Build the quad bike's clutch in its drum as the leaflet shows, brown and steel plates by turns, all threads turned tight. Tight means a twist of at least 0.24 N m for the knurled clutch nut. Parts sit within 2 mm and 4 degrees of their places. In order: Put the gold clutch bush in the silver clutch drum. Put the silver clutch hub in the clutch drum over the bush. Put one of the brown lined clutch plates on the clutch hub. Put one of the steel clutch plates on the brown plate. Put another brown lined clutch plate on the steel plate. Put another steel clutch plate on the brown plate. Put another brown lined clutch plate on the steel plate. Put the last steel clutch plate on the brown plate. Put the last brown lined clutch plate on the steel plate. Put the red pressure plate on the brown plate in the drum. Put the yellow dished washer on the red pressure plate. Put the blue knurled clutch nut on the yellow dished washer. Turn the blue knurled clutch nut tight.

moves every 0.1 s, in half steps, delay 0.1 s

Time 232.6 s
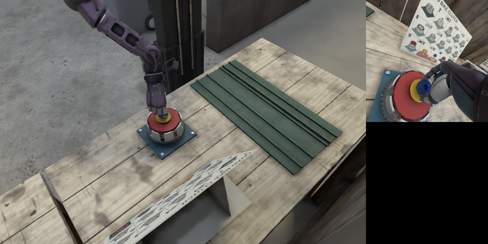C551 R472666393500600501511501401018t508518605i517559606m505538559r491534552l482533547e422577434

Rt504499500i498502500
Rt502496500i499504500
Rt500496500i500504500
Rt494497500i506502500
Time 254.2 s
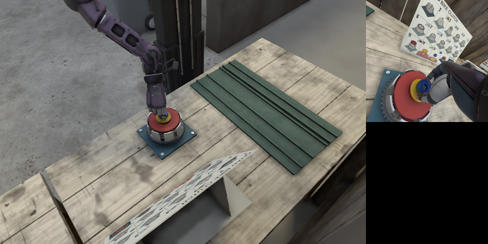C551 R472667393500600501511501401019t513517605i513560606m505538559r491534552l482533547e422578433

Rt497497500i503503500
Rt489500500i510500500
Rt484504500i516496500
Rt484507500i515493500
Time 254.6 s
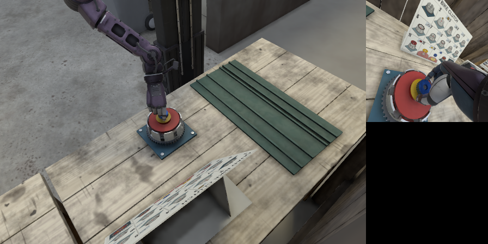C551 R472667394500600501511501401025t510513605i516563606m505538559r491534552l482533547e422578433

Rt492509499i507492499
Rt502512499i499489498
Rt509514499i493486497
Rt512510500i493489497
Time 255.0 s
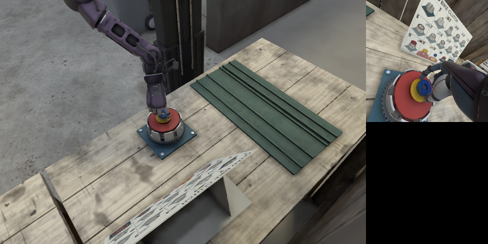C551 R472667393500600501511501401011t497522604i528554605m505538559r491534552l482533547e422578433

hold
Rt511509500i493490497
Rt512509499i493491497
Rt513510498i493491496
